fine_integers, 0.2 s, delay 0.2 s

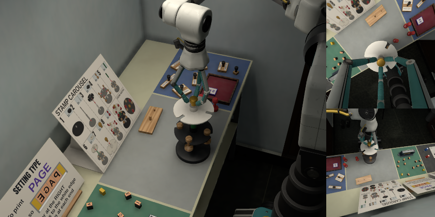R 398 -55 255, 1 0 -100, -87 -50 0, 26, tips 0 -20 198, 17 10 199, -16 10 199. Base. Camera 74 830 1140, 31 -64 -70, -91 -40 -4
39759,-5549,25454,-27204,15683,-88,2636,0,-1984,19844,1750,966,19913,-1603,1003,19852,0,0,0

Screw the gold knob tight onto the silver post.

39809,-5586,25463,-31422,-635,-122,2398,0,-1991,19840,1475,641,19828,-1558,937,19838,0,-2,0
